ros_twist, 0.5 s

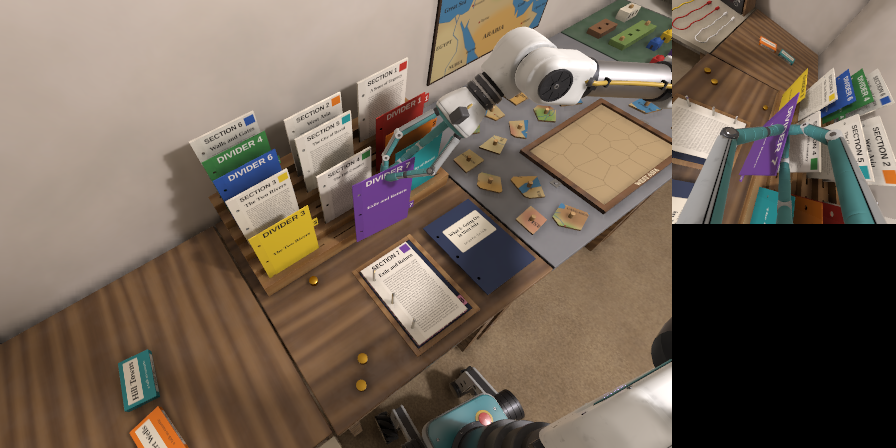R 538 32 1037, 9 77 -63, 99 0 13, 0, tips 0 -5 199, 3 4 199, -5 4 199. Base. Camera 125 276 1607, 52 -15 -84, -41 -91 -9

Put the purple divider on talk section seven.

twist: {linear: {x: -0.074, y: -0.020, z: -0.087}, angular: {x: 0.00, y: 0.04, z: 0.01}}
gripper: {position: 0.024}
thumb: {thumb_x: 0.000, thumb_y: -0.005, thumb_z: 0.003}
index: {index_x: 0.005, index_y: 0.004, index_z: 0.004}
middle: {middle_x: -0.005, middle_y: 0.004, middle_z: 0.003}
cmd_vel: {linear: {x: 0.000, y: 0.000}, angular: {z: 0.000}}
